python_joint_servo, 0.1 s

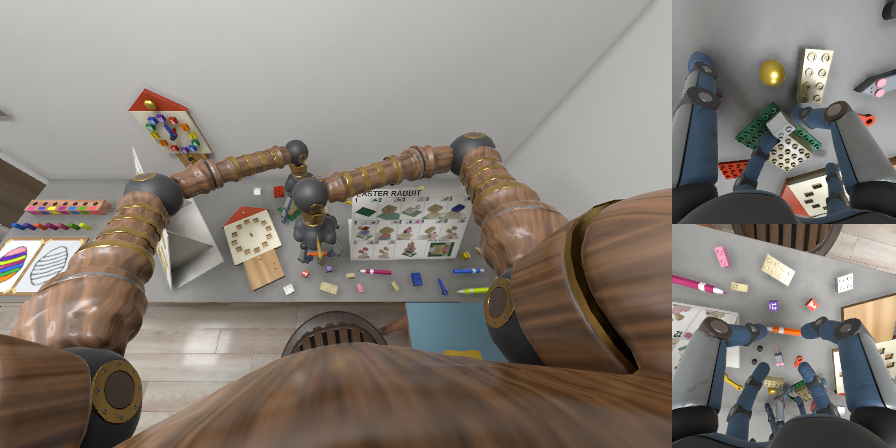R joints 31 71 -105 130 65 -91 56, 417 -9 157, 0 0 -100, 69 72 0, 72, tips 0 -46 179, 46 0 179, 0 46 178, -46 0 179. L joints 21 68 -101 78 72 -79 102, 689 27 28, -5 4 -100, -77 -64 2, 38, tips 0 29 178, 125 0 174, 0 -29 177, -121 0 174. Torso joints 388. Base. Camera 103 -12 855, 48 -9 -87, -18 -98 0
right.servo_j([0.537, 1.236, -1.838, 2.277, 1.143, -1.595, 0.975])
right.gripper.move(0.072)
right.move_thumb(0.000, -0.046, 0.179)
right.move_index(0.046, 0.000, 0.179)
right.move_middle(0.000, 0.046, 0.178)
right.move_ring(-0.046, 0.000, 0.179)
left.servo_j([0.359, 1.190, -1.767, 1.359, 1.253, -1.371, 1.776])
left.gripper.move(0.038)
left.move_thumb(0.000, 0.029, 0.178)
left.move_index(0.125, 0.000, 0.174)
left.move_middle(0.000, -0.029, 0.177)
left.move_ring(-0.121, 0.000, 0.174)
torso.move(0.388)
base.move(0.000, 0.000, 0.000)

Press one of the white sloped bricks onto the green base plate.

right.move_ring(-0.046, 0.000, 0.178)
left.servo_j([0.372, 1.203, -1.754, 1.388, 1.259, -1.394, 1.788])
left.gripper.move(0.041)
left.move_index(0.130, 0.000, 0.170)
left.move_middle(0.000, -0.031, 0.179)
left.move_ring(-0.127, 0.000, 0.171)
